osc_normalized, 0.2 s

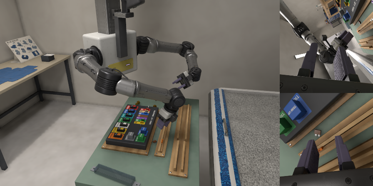R 525 -113 87, -32 -16 -94, -3 99 -15, 33. L 407 171 179, -11 -98 -14, 64 4 -77, 33. Base. Camera 1081 -819 705, -64 63 -44, 71 70 -2

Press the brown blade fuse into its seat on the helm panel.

[0.049, -0.126, -0.083, 0.071, 0.190, 0.360, 0.31, 0.000, 0.000, 0.000, 0.000, 0.000, 0.000, 0.31, 0.000, 0.000, 0.000]
